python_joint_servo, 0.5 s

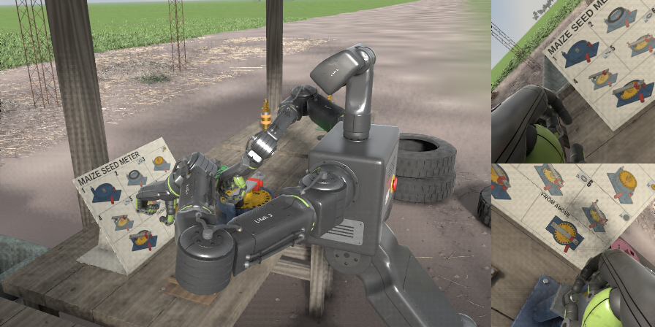R joints 106 41 -113 131 51 -73 97, 430 -116 101, 3 1 -100, 100 3 4, 5, tips 16 32 106, 18 59 107, 7 45 63, -10 43 56, -22 42 51. L joints 92 74 -81 135 53 -71 61, 453 251 201, 26 2 -96, -96 9 -26, 15, tips 17 -26 106, 17 -69 108, 6 -43 74, -10 -40 66, -22 -39 60. Torso joints 377. Base. Camera -180 1049 714, 40 -85 -35, -91 -42 -2
right.servo_j([1.852, 0.720, -1.971, 2.279, 0.883, -1.282, 1.701])
right.gripper.move(0.005)
right.move_thumb(0.016, 0.032, 0.106)
right.move_index(0.018, 0.059, 0.107)
right.move_middle(0.007, 0.045, 0.063)
right.move_ring(-0.010, 0.043, 0.056)
right.move_little(-0.022, 0.042, 0.051)
left.servo_j([1.603, 1.286, -1.406, 2.355, 0.921, -1.237, 1.059])
left.gripper.move(0.015)
left.move_thumb(0.017, -0.026, 0.106)
left.move_index(0.017, -0.069, 0.108)
left.move_middle(0.006, -0.043, 0.074)
left.move_ring(-0.010, -0.040, 0.066)
left.move_little(-0.022, -0.039, 0.060)
torso.move(0.377)
base.move(0.000, 0.000, 0.000)

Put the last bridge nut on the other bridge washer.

right.servo_j([1.860, 0.315, -1.962, 1.961, 1.401, -1.794, 2.659])
right.gripper.move(0.000)
right.move_thumb(0.016, 0.039, 0.104)
right.move_index(0.020, 0.051, 0.102)
right.move_middle(0.007, 0.046, 0.063)
right.move_ring(-0.011, 0.042, 0.056)
right.move_little(-0.021, 0.041, 0.051)
left.servo_j([1.604, 1.286, -1.406, 2.354, 0.923, -1.236, 1.058])
left.move_ring(-0.010, -0.041, 0.065)
left.move_little(-0.021, -0.039, 0.059)
